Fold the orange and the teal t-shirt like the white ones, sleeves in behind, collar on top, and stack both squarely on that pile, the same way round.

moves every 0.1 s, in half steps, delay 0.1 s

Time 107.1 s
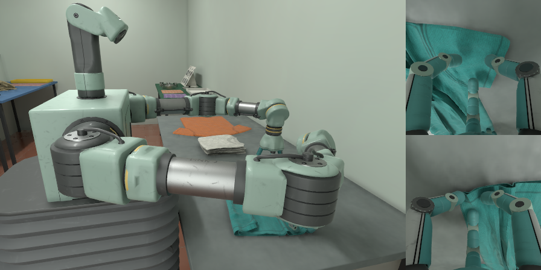C519 R570616390500600500416500554026t500477646i518510646m482510646e534550330 L568611467499600500592501539039t500527647i524487647m476486647e503553495

L522504503500494500500
L513510502
L507516502
L503514501
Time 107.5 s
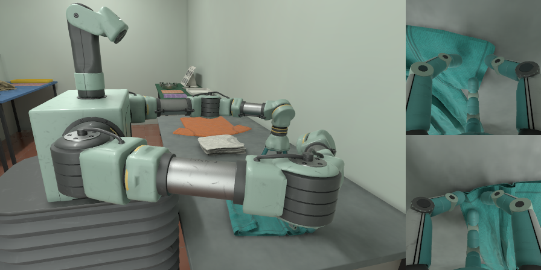C519 R570616390500600500416500554026t500477646i518510646m482510646e534550330 L573612468499600500590501543039t500527647i524486647m477486647e505553490

hold
hold
hold
hold
hold
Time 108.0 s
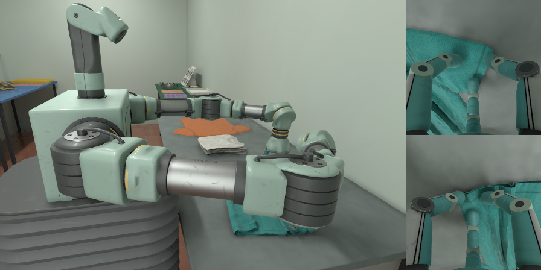C519 R570616390500600500416500554026t500477646i518510646m482510646e534550330 L573614468499600500590501543039t500527647i524486647m477486647e506554488

L496498499
L494498500
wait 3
L497502503
L496506506
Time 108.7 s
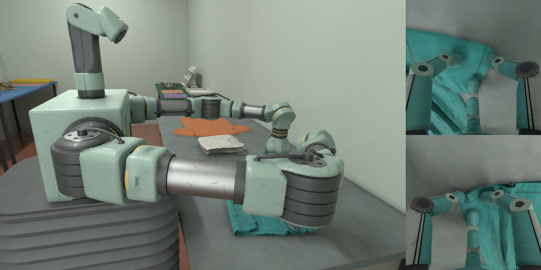C519 R570616390500600500416500554026t500477646i518510646m482510646e534550330 L573614468499600500590501543039t500527647i524486647m477486647e505554489

L496510506
L495510504
L496508501
hold
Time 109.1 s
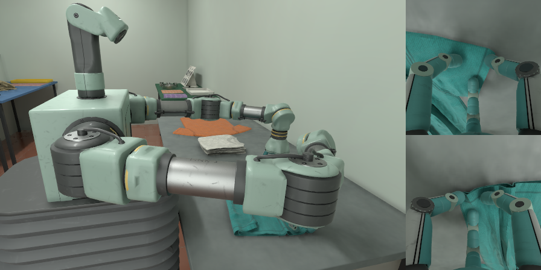C519 R570616390500600500416500554026t500477646i518510646m482510646e534550330 L573616469499600500590501543039t500527647i524486647m477486647e505555489

hold
L496502501t500499500m501501500
Lt500495499i494504498m507504498
Lt500491497i488507495m512507495
Lt500489496i485508494m514509494
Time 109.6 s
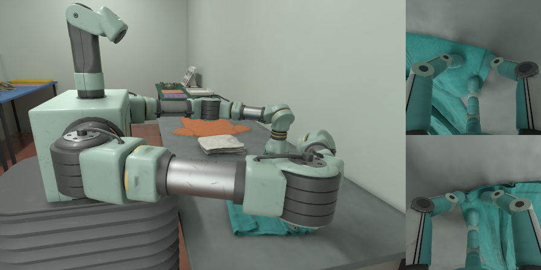C519 R570616390500600500416500554026t500477646i518510646m482510646e534550330 L573616469499600500590501543032t500525646i521488646m480488646e505555490

Rt500501500i499500500m501500500 Lt500490496i487507494m512507494
Rt500504499i495497498m505498498 Lt500493498i492505497
Rt500508497i491495496m509496496 Lt500494499i495504498m506503498
Rt500513495i485491492m515492492
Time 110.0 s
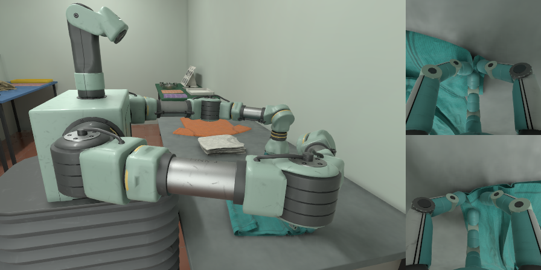C519 R570617390500600500416500554021t500480646i516509645m484509645e534550330 L573617469499600500590501543006t500514643i508495641m492495640e505555490

Rt500516492i481489488m519489488 Lt500494498i495504498m506503498
Rt500515492i482489488m518489488 Lt500493497i494504497m506504497
Rt500513493i482490488m518491488 Lt500492497i492505496m508505496
Rt500514493i481490488m519491488 Lt500489495i489507493m511507493
Rt500515492i480490486m520490486 Lt500487493i486509490m515508490
Rt500516491i479489485m521490485 Lt500483490i481512486m519511486
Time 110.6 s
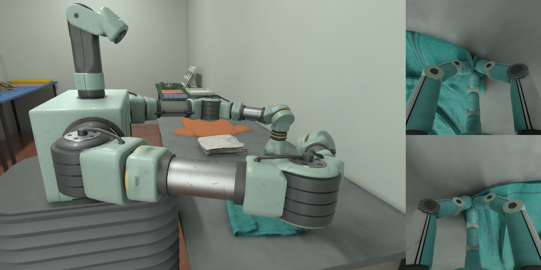C519 R570617390500600500416500554002t500490643i508503642m492503642e534550330 L573617469499600500590501543003t500512643i507496642m493496642e505555490

Rm522489484 Lt500482490m520511486
Ri478489484 Li480512485m520512485
Rt500516490 Lt500481489i479513484m521512484
Rt500517490
Ri478488484 Lm521512483
Li478513483
hold
Rm523489483
Ri477488483
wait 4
R498498501
hold
hold
R498496501501500497500 L498496501502500493500
R501492502502500493500 L498494501503500489500
R503490501503500491500 L501490502503500484500
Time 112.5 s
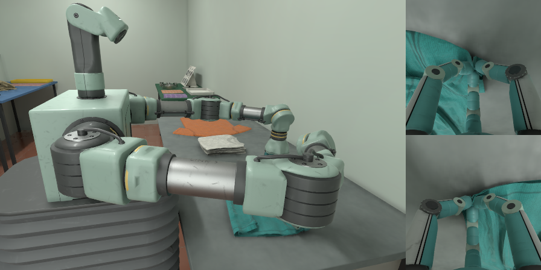C519 R570617391500600500416500554002t500490643i508503642m492503642e534550330 L573616469501600500590499543002t500512644i507496642m494496642e505555490

R503488501503500489500 L503486501503498484500t500480488
R504486501501500489500 L504484501503500484500
R507486502501500491500 L507484502503500484500m522512483
R511486503501500491500 L511486503503500484500
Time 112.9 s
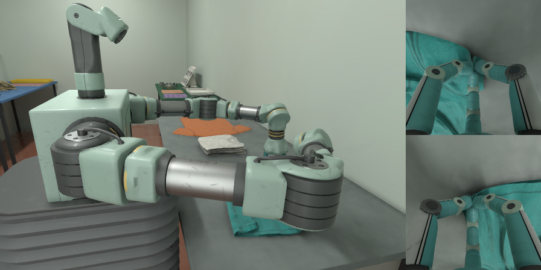C519 R571615391506600501416505554002t500490643i508503642m492503642e534550328 L574615469510600502590490543002t500511644i506496642m494496642e503556494

R514488504503500489500 L516486503503500482500
R518490505503500489500 L521488506503500482500m522513483
R522490503503500489500 L525488507503500482500
R528492503503500489500 L530490509503500484500
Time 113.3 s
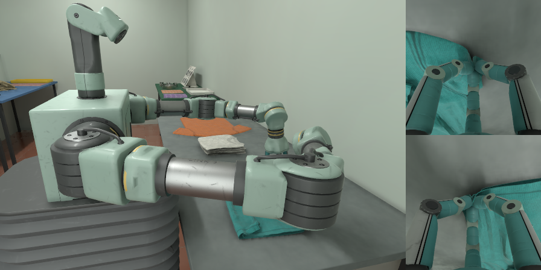C519 R574614391512599503416509554002t500490643i508503642m492503642e534549327 L577613470519598504588481543002t500511644i506496642m494497642e502556497

R531492505503500489500 L535492510503500484500
R533494506503500489500 L538494509505500482500
R535494505503500489500 L541494510505500482500
R535494505502500487500 L539494511505500482500
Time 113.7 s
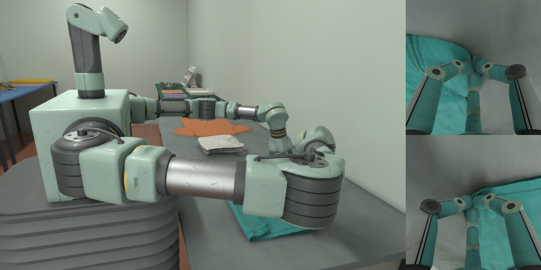C519 R580613392518598504417513555002t500490643i508503642m492503642e534549328 L584612471528596506586472542001t500511644i506496642m494497642e502557496

R533496504503500489500 L537494511503500482500
R531496505503500489500 L532494509505500482500
R527498504503500489500 L530496507505500482500
R524496503502500487500 L525496507505500482500
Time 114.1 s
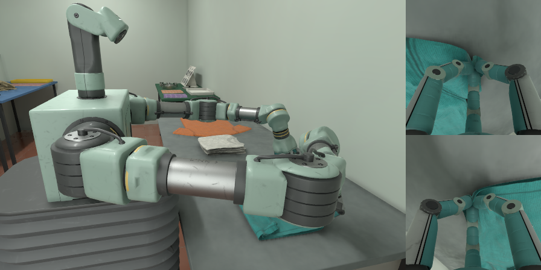C519 R586613393524597505418517555002t500490643i508503642m492503642e534550330 L591611473538592508583463542001t500512644i506496642m494497642e503558495

R520498502503500489500 L521498506503500482500
hold
R504496501501500496500 L505496503
Rm523489483
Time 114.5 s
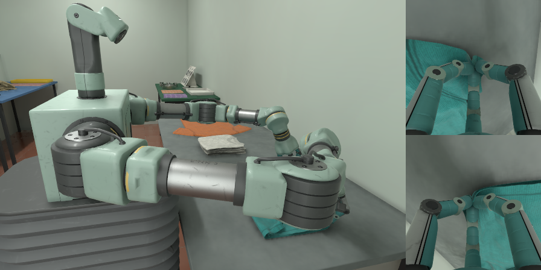C519 R589613394530595507419521555002t500490643i508503642m492503642e534551330 L595611474545589510579455541000t500512644i505496642m494497642e502560495

R498496501
hold
Rt500518489
Li479513483
hold
hold
Lt500479487m522512482
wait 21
R493492498501500497500 L478478497
R491490497501500496500 L460460492501500497500
